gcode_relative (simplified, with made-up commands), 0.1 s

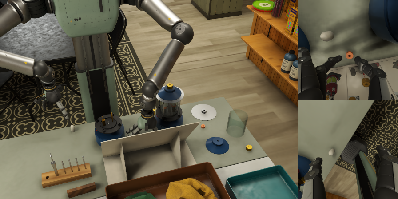R 246 -241 115, 0 1 -100, -81 -58 -1, 126, tips 0 -78 144, 23 77 145, 0 76 145, -23 76 145. L 487 172 35, 0 -5 -100, 34 94 -5, 31, tips 0 25 145, 23 -99 132, 0 -24 147, -23 -98 133. Base. Camera 1524 -75 1146, -75 19 -63, 26 96 -2

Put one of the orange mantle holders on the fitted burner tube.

T2 G91 G1 X0.0 Y0.3 Z-5.0 A0.0 B0.0 C0.0 S31.4
T2 M100 (ring) 0.0 1.0 0.9
